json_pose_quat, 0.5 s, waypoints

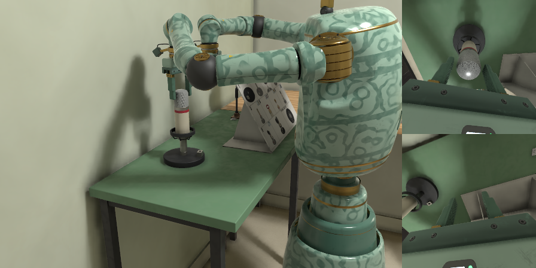R 485 -155 220, 0 0 -100, -26 -96 0, 53. L 527 78 235, 1 0 -100, -47 -88 -1, 62. Base. Camera 124 1265 528, 26 -91 -33, -96 -26 -3
{"right": {"position": [0.485, -0.155, 0.220], "rotation": [0.002, -0.991, 0.133, 0.001], "gripper": 0.053}, "left": {"position": [0.527, 0.078, 0.235], "rotation": [0.003, -0.970, 0.241, -0.003], "gripper": 0.062}, "base": [0.000, 0.000, 0.000]}

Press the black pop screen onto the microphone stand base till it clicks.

{"right": {"position": [0.475, -0.227, 0.233], "rotation": [0.002, -0.999, -0.054, 0.003], "gripper": 0.045}, "left": {"position": [0.512, 0.149, 0.274], "rotation": [0.003, -0.971, 0.241, -0.003]}}
